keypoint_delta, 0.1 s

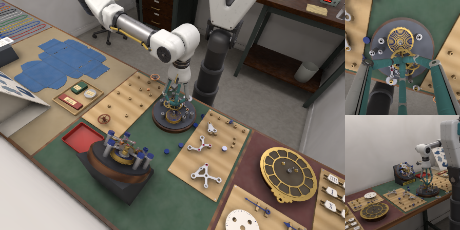R 60 606 529, 0 100 0, -72 0 69, 0, tips 0 -6 199, 5 3 199, -5 3 199. Camera 1547, 6 79 61, 100 -8 0

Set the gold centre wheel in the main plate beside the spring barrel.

R501500499498501501498500501t500508497i489493495m511493495
